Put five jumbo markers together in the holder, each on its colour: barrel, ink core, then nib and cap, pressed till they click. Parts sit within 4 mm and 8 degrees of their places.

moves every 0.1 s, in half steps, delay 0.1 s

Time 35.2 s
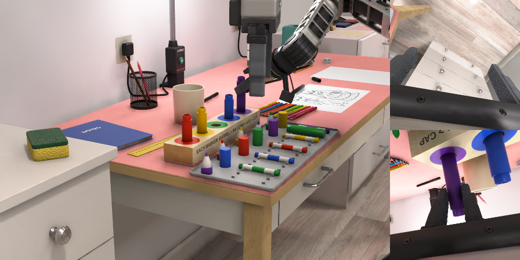C518 R525593622444557560427500431022e592534646 L523552464500600500483500402110e581508423

R500540500
R500516500500500500515
R500504500
hold
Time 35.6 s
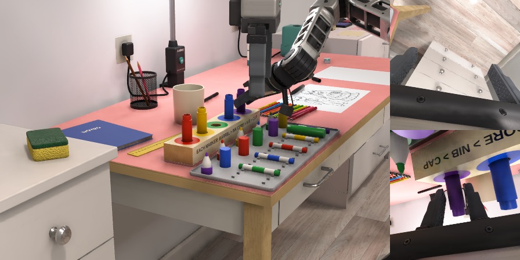C518 R525600622444557560427500431037e589537645 L523552464500600500483500402110e581508423

hold
hold
hold
R506496494494498492500
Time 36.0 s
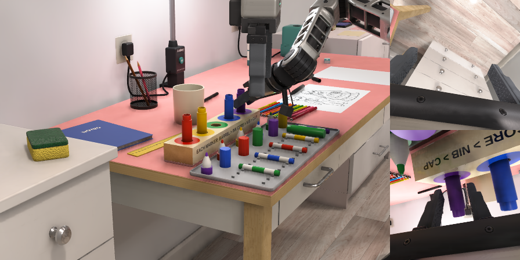C518 R525600622444557560427500431037e589537645 L523552464500600500483500402110e581508423

R511492489487498485500
R515488485483496479500
R519490481478496473500e527506517
R523492481476496471500e525504513
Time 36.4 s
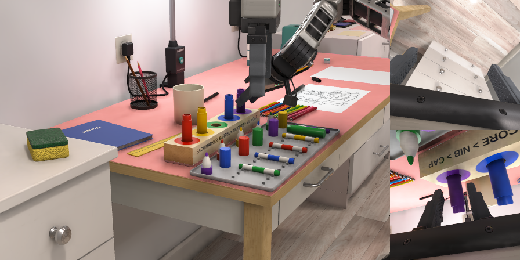C518 R528598620450569552429502430037e592536647 L523552464500600500483500402110e581508423

R527498482476494471500e523500509
R529500480476494471500
R531504482476494471500
R533506482478494471500
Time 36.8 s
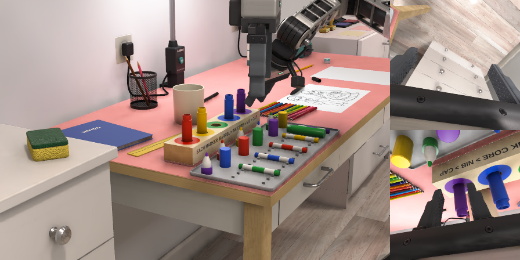C518 R534598616465586537432505426037e598536649 L523552464500600500483500402110e581508423

R535508482478494471500
R535508484476494469500
R535510484476494469500
R535508482476496471500
